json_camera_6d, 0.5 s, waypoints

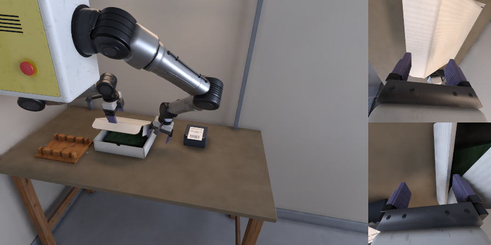R -134 73 1227, -36 78 52, -93 -35 -11, 94. L -317 -39 1102, 0 69 73, 20 -71 67, 75. Base. Camera 792, 5 -85 -53
{"right": {"position": [-0.134, 0.073, 1.227], "rotation": [-0.101, 0.522, -0.847, -0.929, -0.355, -0.108], "gripper": 0.094}, "left": {"position": [-0.317, -0.039, 1.102], "rotation": [-0.980, -0.141, 0.139, 0.198, -0.714, 0.671], "gripper": 0.075}, "base": [0.000, 0.000, 0.000]}

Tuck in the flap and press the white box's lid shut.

{"right": {"position": [-0.135, 0.073, 1.227], "rotation": [-0.100, 0.522, -0.847, -0.929, -0.353, -0.108], "gripper": 0.094}, "left": {"position": [-0.317, 0.000, 1.142], "rotation": [-0.980, -0.141, 0.138, 0.198, -0.714, 0.671], "gripper": 0.075}, "base": [0.000, 0.000, 0.000]}
